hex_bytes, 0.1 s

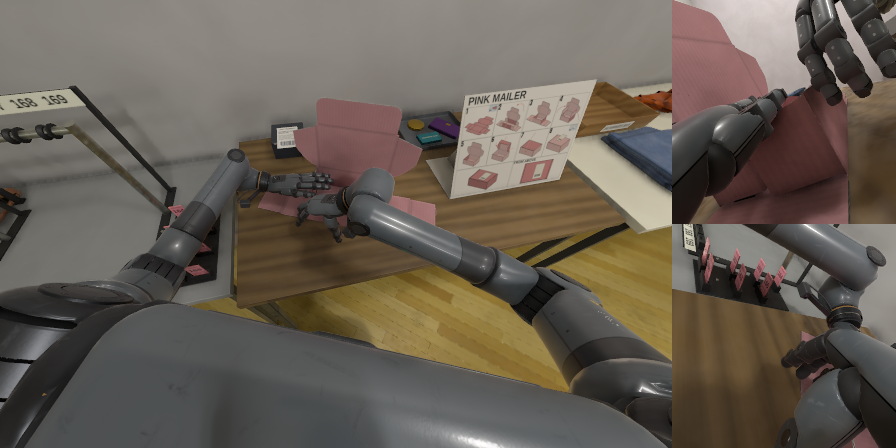R -46 524 315, -11 99 -7, -88 -6 47, 96, tips 17 -13 122, 29 106 123, 6 107 125, -18 107 121. L -90 581 449, 58 81 -12, -82 56 -16, 29, tips 60 -103 74, 33 -143 97, 6 -153 101, -22 -144 97. Base. Head 12 58. Camera 1372, 0 85 53, 100 0 0

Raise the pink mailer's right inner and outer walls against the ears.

800800800800800800000800800800800800800800800800800800800800800800800800800B217F68007F28008008008008008008007FE7F2800800800800800
